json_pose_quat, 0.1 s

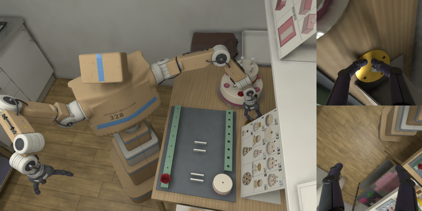R 306 -432 347, 0 0 -100, 0 100 0, 126, tips 0 -74 146, 0 74 147. L 389 664 24, 34 10 -93, 80 49 35, 7, tips 0 12 146, 0 -11 146. Base. Camera 863 -104 1322, -55 20 -81, 48 87 -11
{"right": {"position": [0.306, -0.432, 0.347], "rotation": [0.001, 0.000, -1.000, 0.000], "gripper": 0.126, "thumb": [0.000, -0.074, 0.146], "index": [0.000, 0.074, 0.147]}, "left": {"position": [0.389, 0.664, 0.024], "rotation": [0.127, 0.489, 0.853, 0.131], "gripper": 0.007, "thumb": [0.000, 0.012, 0.146], "index": [0.000, -0.011, 0.146]}, "base": [0.000, 0.000, 0.000]}

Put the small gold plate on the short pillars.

{"left": {"position": [0.376, 0.664, 0.022], "rotation": [0.072, 0.491, 0.856, 0.143], "gripper": 0.011, "thumb": [0.000, 0.012, 0.145], "index": [0.000, -0.015, 0.148]}}
